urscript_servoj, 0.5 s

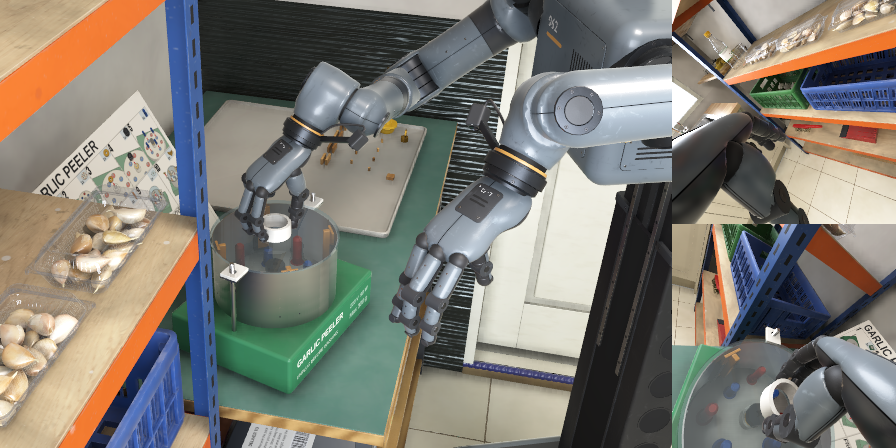R joints 36 29 -47 111 26 -80 40, 559 -6 203, -1 -1 -100, 91 41 -2, 40, tips 18 17 124, 26 73 124, 6 74 124, -14 43 57. L joints 65 134 -65 123 -88 55 -134, 428 431 384, -1 -1 -100, -87 -50 1, 96, tips 17 13 122, 29 -106 123, 6 -107 125, -18 -107 121. Torso joints 742. Base. Camera 690 1153 958, -16 -83 -54, -98 17 3
servoj([0.6340, 0.5128, -0.8165, 1.9384, 0.4518, -1.3943, 0.6934]) # right
rq_move(148) # right
set_thumb([0.018, 0.017, 0.124]) # right
set_index([0.026, 0.073, 0.124]) # right
set_middle([0.006, 0.074, 0.124]) # right
set_ring([-0.014, 0.043, 0.057]) # right
servoj([1.1322, 2.3400, -1.1390, 2.1448, -1.5321, 0.9657, -2.3447]) # left
rq_move(0) # left
set_thumb([0.017, 0.013, 0.122]) # left
set_index([0.029, -0.106, 0.123]) # left
set_middle([0.006, -0.107, 0.125]) # left
set_ring([-0.018, -0.107, 0.121]) # left
set_torso([0.742])
set_base([0.000, 0.000, 0.0000])

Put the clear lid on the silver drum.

servoj([0.6344, 0.5119, -0.8184, 1.9337, 0.4521, -1.3904, 0.6900]) # right
rq_move(125) # right
set_thumb([0.018, 0.012, 0.124]) # right
set_index([0.026, 0.078, 0.125]) # right
set_middle([0.006, 0.079, 0.124]) # right
set_ring([-0.013, 0.043, 0.057]) # right
servoj([1.1319, 2.3391, -1.1388, 2.1440, -1.5323, 0.9660, -2.3447]) # left
set_base([0.000, 0.000, -0.0004])
